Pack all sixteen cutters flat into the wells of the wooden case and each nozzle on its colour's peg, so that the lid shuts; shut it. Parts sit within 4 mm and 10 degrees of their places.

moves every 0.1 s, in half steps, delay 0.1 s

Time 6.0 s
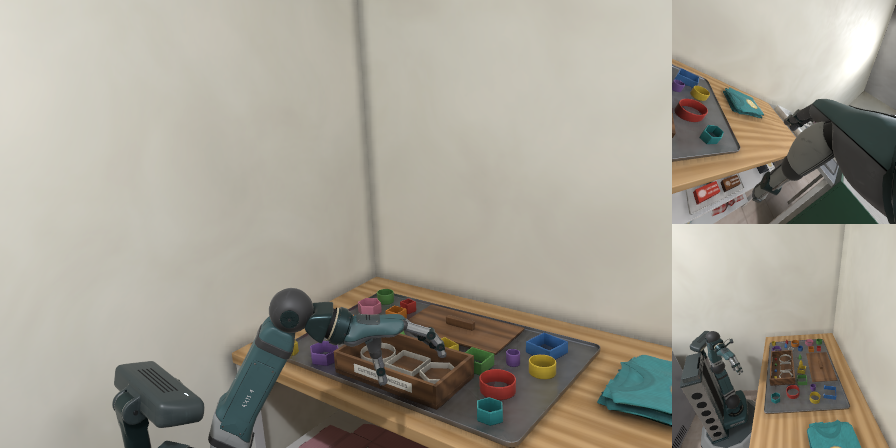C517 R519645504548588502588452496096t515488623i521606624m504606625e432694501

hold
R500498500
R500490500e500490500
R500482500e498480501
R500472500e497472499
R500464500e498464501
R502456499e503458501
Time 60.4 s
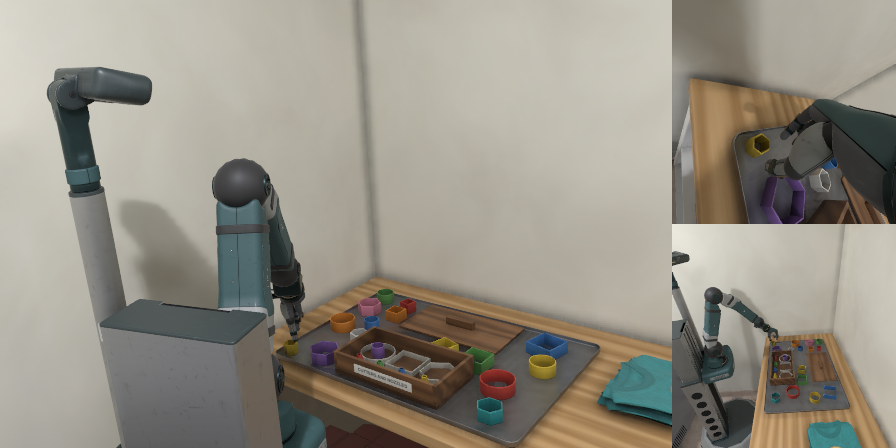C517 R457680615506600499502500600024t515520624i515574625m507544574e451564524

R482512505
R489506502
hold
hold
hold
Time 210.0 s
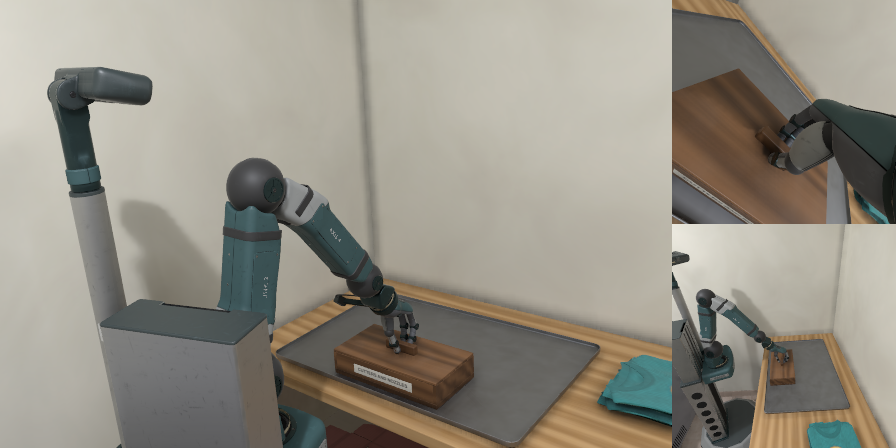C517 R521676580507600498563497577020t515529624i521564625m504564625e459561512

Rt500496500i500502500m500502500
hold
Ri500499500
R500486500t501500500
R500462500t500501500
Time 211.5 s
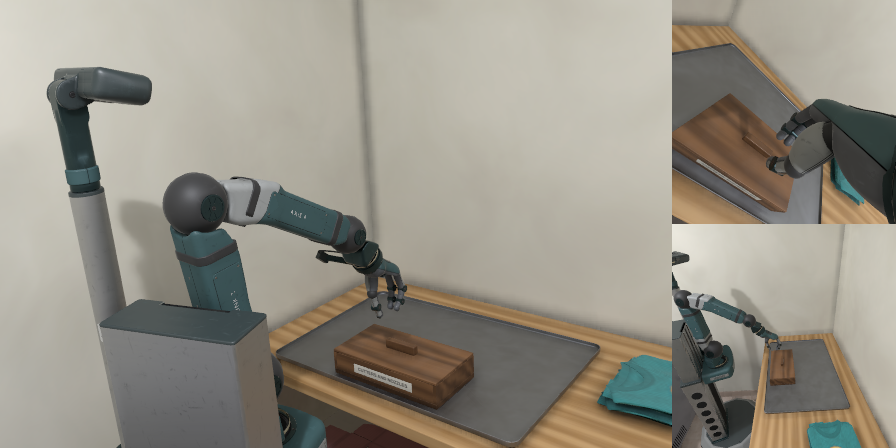C517 R514648571503600499568498574030t515524624i521569625m504570625e438561490

R501500502500500500500
hold
hold
hold
hold
hold
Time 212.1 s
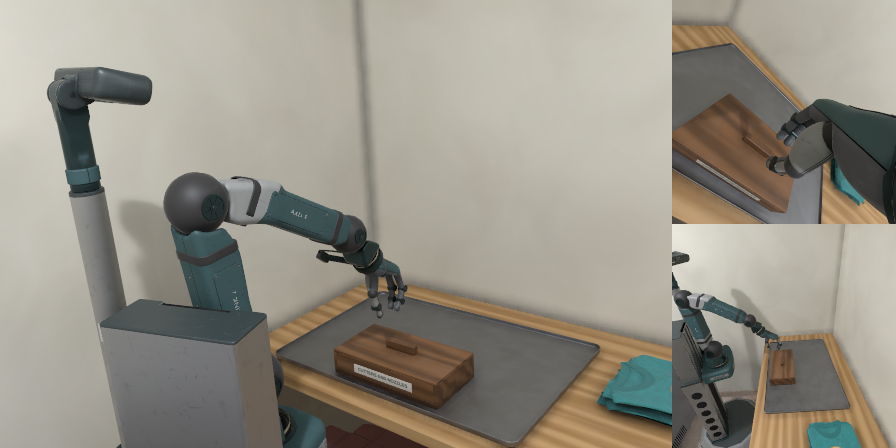C517 R514648572503600499568499574030t515524624i521569625m504570625e439561490

hold
hold
hold
hold
hold
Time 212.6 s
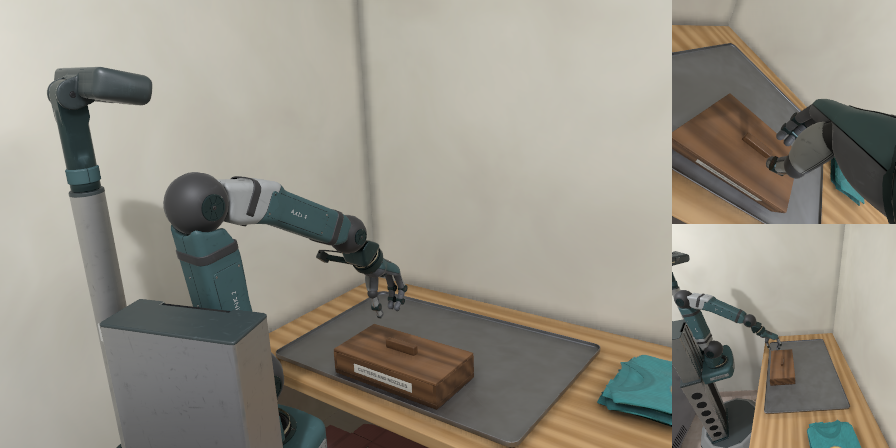C517 R514649572503600499568499574030t515524624i521569625m504570625e439561490

done
